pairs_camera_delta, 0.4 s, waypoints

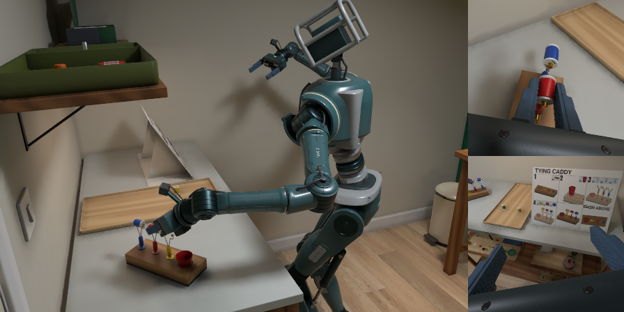R 119 -383 1827, -74 60 -31, -61 -41 68, 110. L -221 199 1097, -71 38 59, 51 -30 81, 20. Base. Camera 1536, -4 -93 -36

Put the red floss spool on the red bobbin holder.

R: position x=-1 y=+0 z=-1 | L: position x=+0 y=-8 z=-4 rotation rx=-0.1 ry=+0.3 rz=-0.6 grip=-20 | base forward=+0 left=+0 turn_left=+0.0
